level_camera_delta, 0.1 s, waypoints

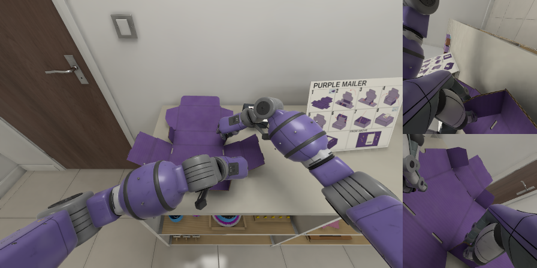R 104 456 428, 1 94 35, -100 0 2, 0, tips 12 38 124, 22 50 125, 4 51 124, -13 50 122. L 103 456 276, 2 77 63, -100 1 1, 0, tips 15 -41 124, 24 -52 125, 4 -55 126, -13 -47 122. Base. Head 0 46. Camera 523, 0 72 70, 100 0 0

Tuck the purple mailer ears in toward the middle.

R500510478490500500500t507529487i497484492m500496499r501495498 L500509525503500501501t504475488i496515492m501512493r500500500 B500500500 E495497
